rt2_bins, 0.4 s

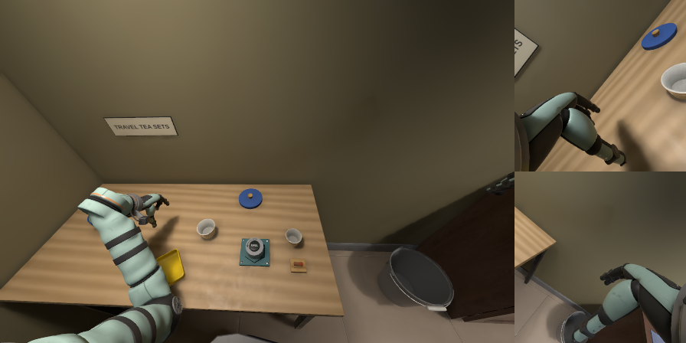R 424 -374 339, 0 0 -100, 100 0 0, 81, tips 13 -10 103, 18 89 104, 3 90 105. L 434 436 101, 0 2 -100, -100 -8 0, 51, tips 13 4 105, 13 -83 106, 5 -36 63. Base. Camera 170 18 603, 72 17 -68, 20 -98 -4

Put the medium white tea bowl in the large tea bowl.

0 128 128 128 128 128 128 0 128 128 128 128 128 128 128 128 128 133 55 126 129 130 80 91 128 128 128 128 128 128 128 128 128 128 128 128
